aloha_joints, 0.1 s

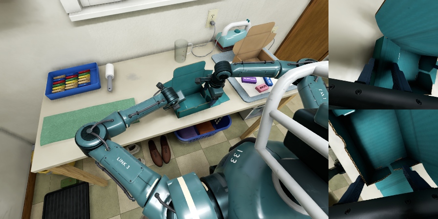R joints 92 32 -94 101 84 -84 -14, 477 -107 63, 14 0 -99, 98 -11 14, 86. L joints 93 40 -101 111 70 -57 85, 495 74 60, 39 -31 -87, 3 -94 35, 38. Torso joints 361. Base. Camera 74 258 705, 52 -15 -84, -31 -95 -2
[1.628, 0.694, -1.760, 1.942, 1.224, -0.988, 1.477, 0.35, 1.609, 0.566, -1.642, 1.768, 1.462, -1.468, -0.246, 0.79, 0.361, 0.000, 0.000, 0.000]

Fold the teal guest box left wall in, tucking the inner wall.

[1.668, 0.564, -1.845, 1.935, 1.034, -1.130, 1.625, 0.33, 1.594, 0.559, -1.647, 1.743, 1.487, -1.471, -0.273, 0.78, 0.359, 0.000, 0.000, 0.000]
